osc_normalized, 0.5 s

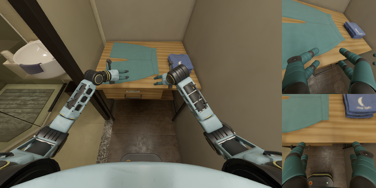R 561 -156 297, 57 0 -82, -1 -100 0, 112, tips 19 -66 131, 19 66 131, -19 66 131, -19 -66 131. L 619 120 303, 68 -48 -56, -35 -87 34, 49, tips 19 33 131, 19 -33 131, -19 -33 131, -19 33 131. Base. Head 0 55. Camera 126 0 780, 57 0 -82, 0 -100 0

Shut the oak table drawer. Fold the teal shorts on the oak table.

[0.001, 0.005, 0.003, 0.000, 0.000, 0.000, -1.00, 0.000, 0.000, 0.000, 0.000, 0.000, 0.000, 0.000, 0.000, 0.000, 0.000, 0.000, 0.000, 0.046, 0.590, 0.097, 0.393, 0.142, 0.374, 0.12, 0.000, 0.000, 0.000, 0.000, 0.000, 0.000, 0.000, 0.000, 0.000, 0.000, 0.000, 0.000, 0.000, 0.000, 0.000, 0.000, 0.000]
